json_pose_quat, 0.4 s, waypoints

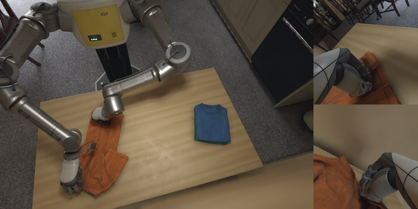R 837 -231 27, 41 -11 -90, 87 -24 43, 5, tips 17 40 134, 25 61 135, 6 61 136, -11 61 131. L 533 -80 18, 2 4 -100, 33 94 5, 3, tips 17 -41 134, 25 -60 135, 7 -60 136, -11 -61 131. Base. Camera 926 111 871, -44 11 -89, 23 97 0
{"right": {"position": [0.837, -0.231, 0.027], "rotation": [0.173, 0.775, 0.592, 0.134], "gripper": 0.005, "thumb": [0.017, 0.040, 0.134], "index": [0.025, 0.061, 0.135], "middle": [0.006, 0.061, 0.136], "ring": [-0.011, 0.061, 0.131]}, "left": {"position": [0.533, -0.080, 0.018], "rotation": [0.007, 0.169, 0.985, 0.024], "gripper": 0.003, "thumb": [0.017, -0.041, 0.134], "index": [0.025, -0.060, 0.135], "middle": [0.007, -0.060, 0.136], "ring": [-0.011, -0.061, 0.131]}, "base": [0.000, 0.000, 0.000]}

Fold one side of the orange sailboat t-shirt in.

{"right": {"rotation": [0.173, 0.776, 0.592, 0.133], "middle": [0.007, 0.062, 0.135], "ring": [-0.011, 0.062, 0.131]}, "left": {"position": [0.508, -0.070, 0.016], "rotation": [0.004, 0.169, 0.985, 0.025], "gripper": 0.004, "thumb": [0.017, -0.040, 0.134], "index": [0.025, -0.063, 0.136], "middle": [0.007, -0.062, 0.136], "ring": [-0.011, -0.061, 0.132]}}
